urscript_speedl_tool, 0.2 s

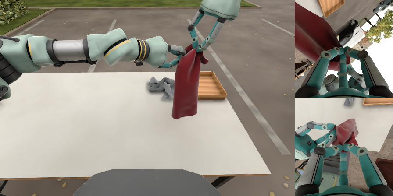R 163 192 413, -21 98 0, 85 18 -49, 1, tips 0 -12 144, 8 0 146, -6 1 146. L 114 240 451, 83 33 46, -40 -22 89, 0, tips 0 8 148, 4 -4 146, -6 -7 148. Base. Head 0 45. Camera 1397, 0 71 70, 100 0 0

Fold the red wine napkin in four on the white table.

speedl(in_tool([0.000, 0.000, 0.000, 0.00, 0.00, 0.00]), a=5) # right
rq_move(219) # right
set_thumb([0.000, 0.000, 0.000]) # right
set_index([0.000, 0.000, 0.000]) # right
set_middle([0.000, 0.000, 0.000]) # right
speedl(in_tool([0.000, 0.000, 0.000, 0.00, 0.00, 0.00]), a=5) # left
rq_move(233) # left
set_thumb([0.000, 0.000, 0.000]) # left
set_index([0.000, 0.000, 0.000]) # left
set_middle([0.000, 0.000, 0.000]) # left
set_base([0.000, 0.000, 0.00])
set_head([0.00, 0.00])
